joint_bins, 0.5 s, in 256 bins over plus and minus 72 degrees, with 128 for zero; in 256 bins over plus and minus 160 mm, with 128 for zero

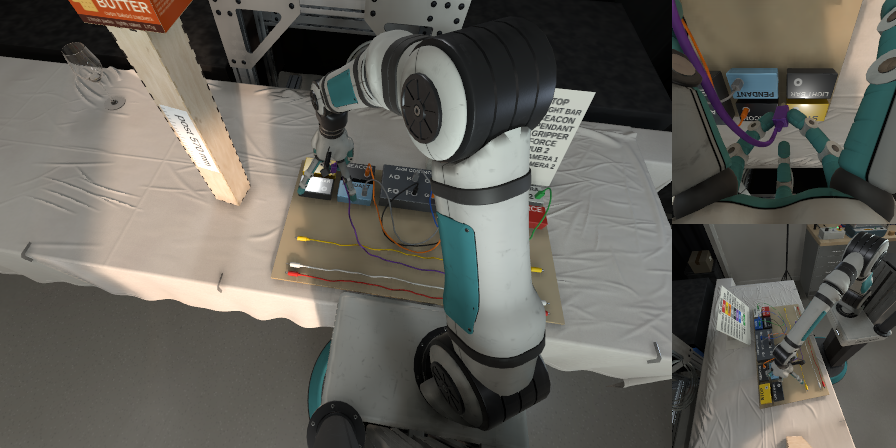R joints -33 32 100 -2 45 -3, 534 297 191, 5 1 -100, 80 60 4, 110, tips 0 -118 127, 112 -37 129, 9 6 143, -35 48 147, -16 -4 146. Torso joints 662. Base. Camera 5 199 869, 46 8 -88, 17 -99 0

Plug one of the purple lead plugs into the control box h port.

153 118 144 129 121 102 153 128 128 128 128 128 128 128 128 128 128 128 128 128 128 128 128 128 128 128
